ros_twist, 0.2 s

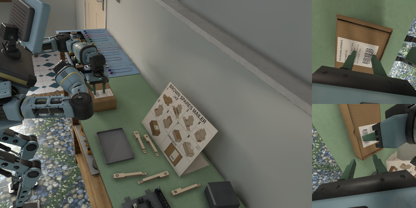R 471 -69 134, 59 -1 -81, 81 -1 59, 50. L 557 -20 85, 3 -7 -100, -100 1 -3, 46. Base. Camera 228 -1269 1017, 41 68 -61, 90 -41 14

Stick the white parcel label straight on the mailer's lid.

right_twist: {linear: {x: 0.000, y: 0.000, z: 0.000}, angular: {x: 0.00, y: 0.00, z: 0.00}}
right_gripper: {position: 0.050}
left_twist: {linear: {x: -0.008, y: -0.002, z: -0.043}, angular: {x: 0.00, y: 0.00, z: 0.00}}
left_gripper: {position: 0.046}
cmd_vel: {linear: {x: 0.000, y: 0.000}, angular: {z: 0.00}}
